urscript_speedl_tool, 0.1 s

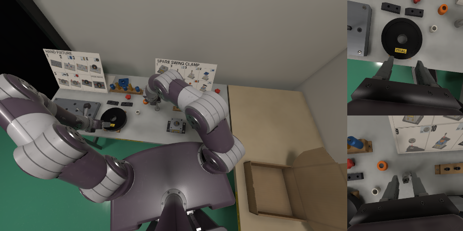R -126 768 511, 1 93 38, 100 0 -1, 36. L -421 716 312, 6 92 38, 99 0 -15, 60. Base. Camera 881, 0 89 46, 100 0 0

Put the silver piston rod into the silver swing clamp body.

speedl(in_tool([0.000, 0.000, 0.000, 0.00, 0.00, 0.00]), a=5) # right
rq_move(255) # right
speedl(in_tool([0.000, 0.000, 0.000, 0.00, 0.00, 0.00]), a=5) # left
rq_move(92) # left
set_base([0.000, 0.000, 0.00])
